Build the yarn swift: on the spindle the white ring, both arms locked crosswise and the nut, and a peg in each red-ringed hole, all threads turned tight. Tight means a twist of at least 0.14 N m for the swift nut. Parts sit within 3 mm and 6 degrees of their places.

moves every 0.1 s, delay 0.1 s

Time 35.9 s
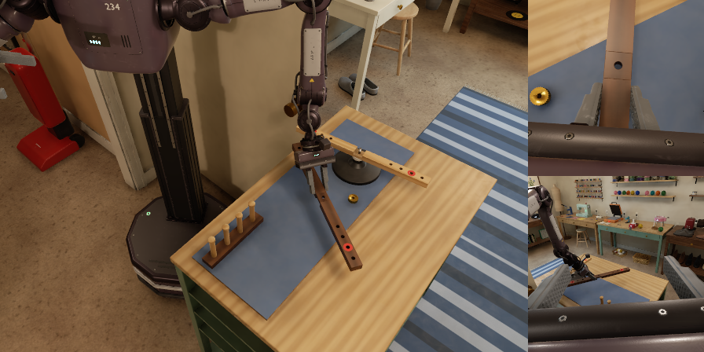C548 R376622427599507491491494401110e286663491 L541743455522581445407500462031e527612506

L512493517500475500500
L512493516499474499500
L511493516499474499500
L511494517500474500500
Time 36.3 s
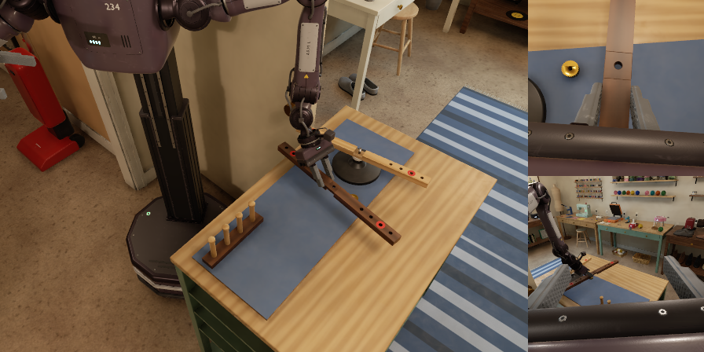C548 R376622427599507491491495401110e286663491 L546741461540580456426500433031e527609507

L511494518500474500500
L510495518500474500500
L510495518500474500500
L510495518500474500500
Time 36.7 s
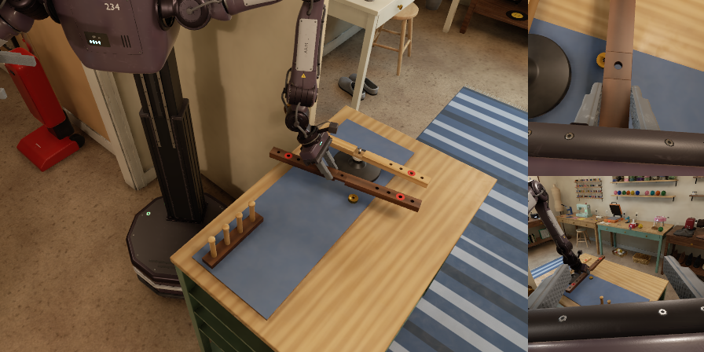C548 R376622427599507491491494401110e286663491 L552739470555581478463500407031e527608509

L510495518500474499500
L510495519500473499500
L509496519500473500500
L509497520500474500500
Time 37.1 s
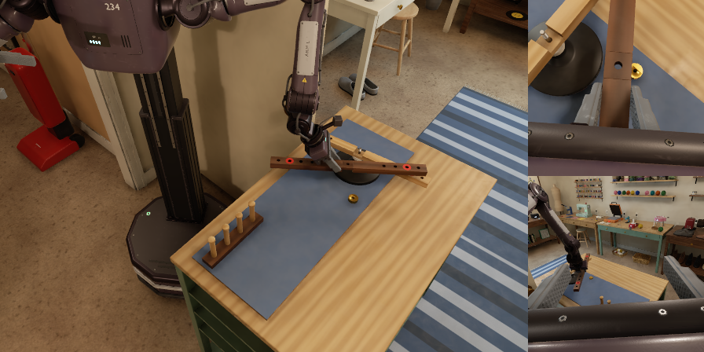C548 R376622427599507491491494401110e286663491 L556737476559581499498500400031e527611510

L509497520500474499500
L509497521500474499500
L508498522500474500500
L509498522500474500500
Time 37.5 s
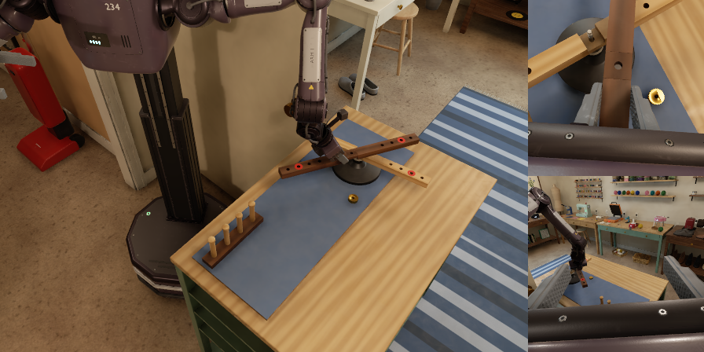C548 R376622427599507491491495401110e286663491 L561737486553581525543500410031e528616508

L509499521500474499500
L509500521500476499500
L508501520500478500500
L507502518500482500500
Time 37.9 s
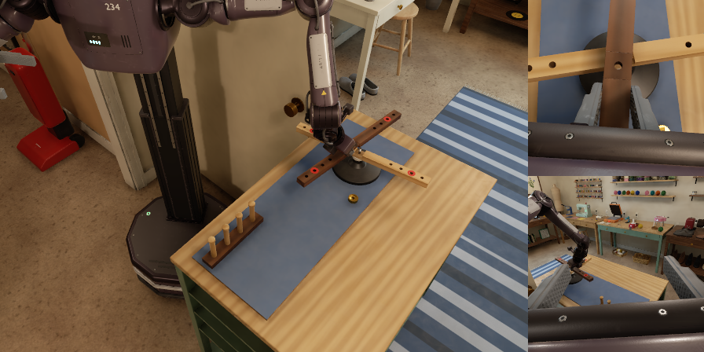C548 R376622427599507491491494401110e286663491 L565737494542581541570500429031e529619506

L506503515501486499500
L505504512501491499500
L504505510500496499500
L502503506
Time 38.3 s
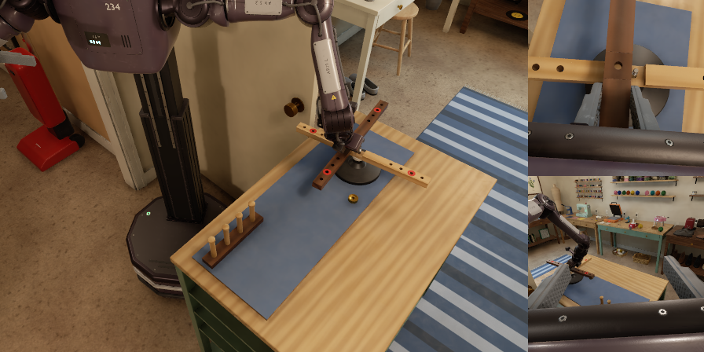C548 R376622427599507491491495401110e286663491 L568740500534580549583500444031e529623505

L500500503500500500500
L499498501
hold
hold
hold
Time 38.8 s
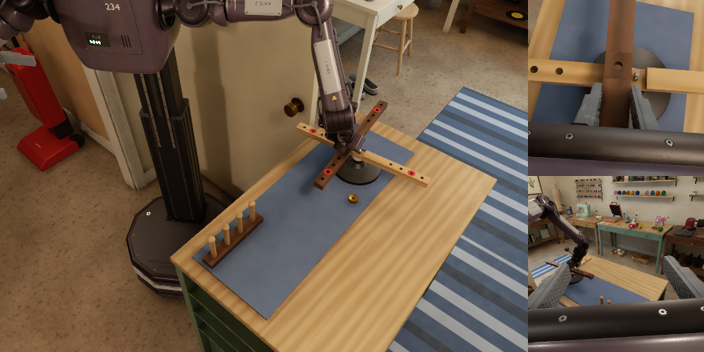C548 R376622427599507491491495401110e286663491 L569740500533580549583500444031e529623504

L505499497
L511499493500499500500
L512500492
L510501493
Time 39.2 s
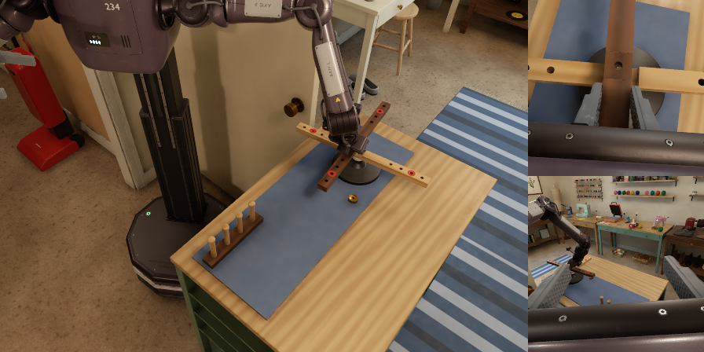C548 R376622427599507491491494401110e286663491 L572740498533581550583500445031e529625504

L506501496500500499500
L502500499
L500501500
L499503501
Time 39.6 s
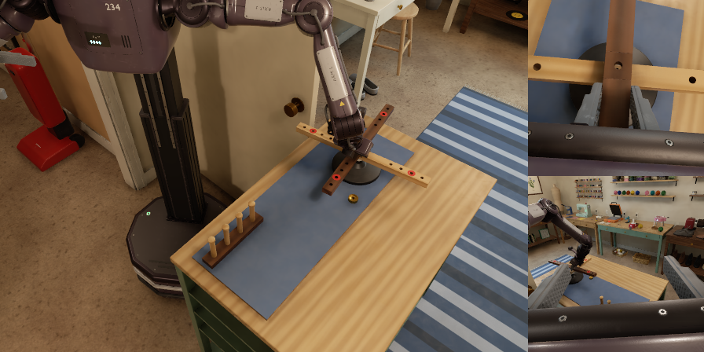C548 R376622427599507491491495401110e286663491 L574741496533580549583500445031e528627502

L499506502
L499507501
L499506501
L499504501
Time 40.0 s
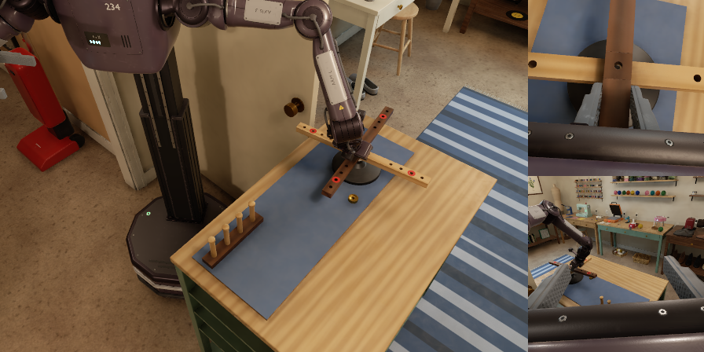C548 R376622427599507491491495401110e286663491 L574745496533580550583500445031e528630500

L499502501
hold
hold
hold
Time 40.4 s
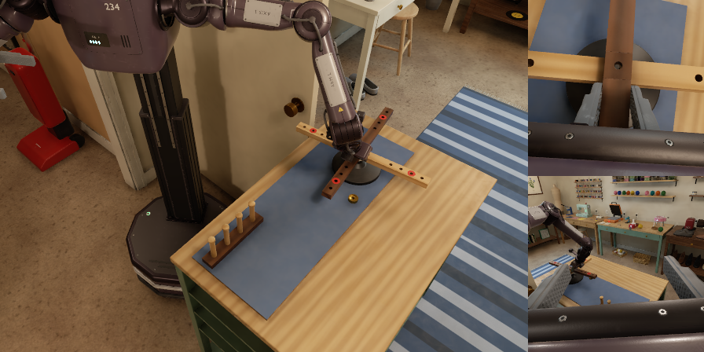C548 R376622427599507491491494401110e286663491 L574745496533580550583500445031e528631500

L498498501
L498497501
hold
L498498502
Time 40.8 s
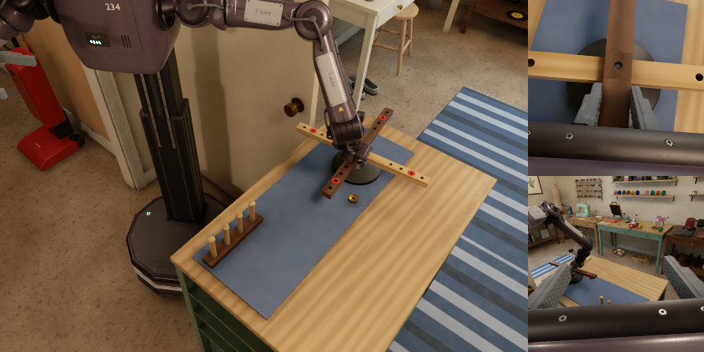C548 R377622427599507491491494401110e286663491 L574745496533580549583500445031e528630500

L498500502
L499500501
L500500501
hold
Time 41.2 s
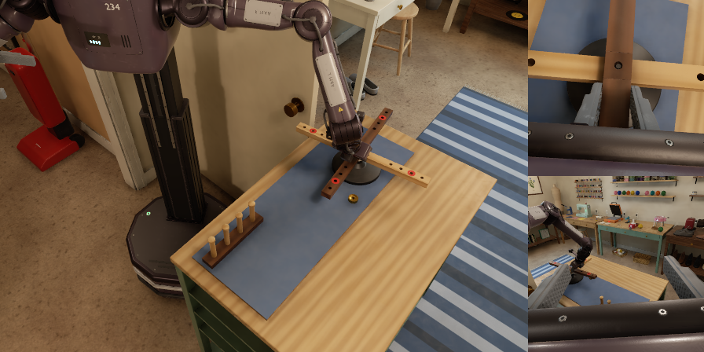C548 R376622427599507491491495401110e286663491 L574746496533580549583500445031e528631500

hold
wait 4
L498498501
hold
L499498501
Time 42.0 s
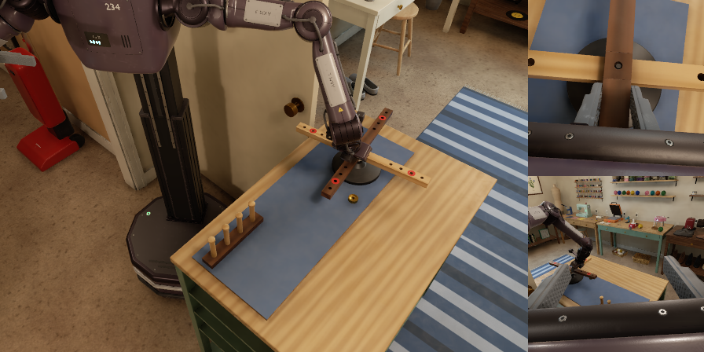C548 R376622427599507491491494401110e286663491 L574746496533580549583500445031e528631500

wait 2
L499501501
L500504501
L499505501
L499503501
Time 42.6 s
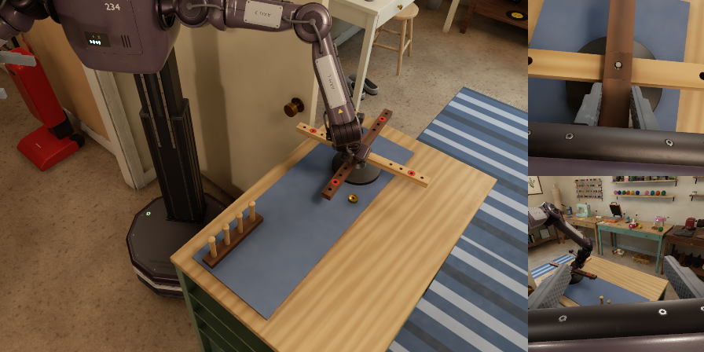C548 R376622427599507491491494401110e286663491 L574747496533580550583500445031e528632500

hold
hold
hold
L499501501
L499503501500500500511
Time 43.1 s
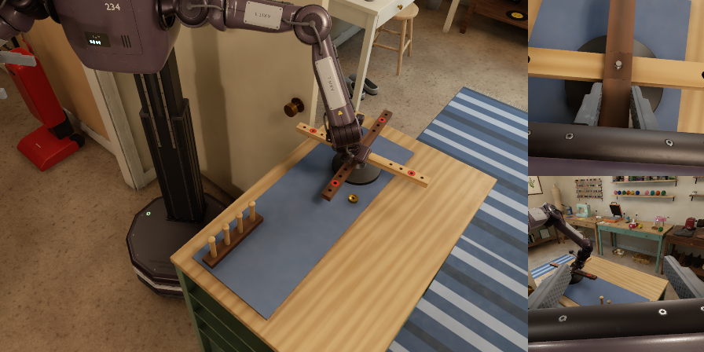C548 R376622427599507491491494401110e286663491 L574748496533580549583500445031e528633499

L499503501
L499501501
hold
L499499501
